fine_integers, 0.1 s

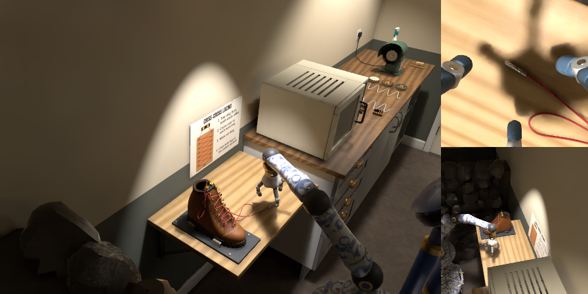R 538 -253 873, -7 -20 -98, 30 93 -21, 96, tips 0 -55 147, 47 27 148, -50 29 147. Base. Camera 128 1117 2038, 38 -75 -54, -88 -48 5
53775,-25274,87271,-4763,-30497,3281,9600,0,-5536,14738,4718,2733,14763,-5036,2900,14697,0,0,0

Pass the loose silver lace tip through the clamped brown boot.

53773,-25301,87260,-4759,-30497,3281,13205,0,-7732,14637,6680,3841,14660,-6443,3756,14698,1,-9,-1
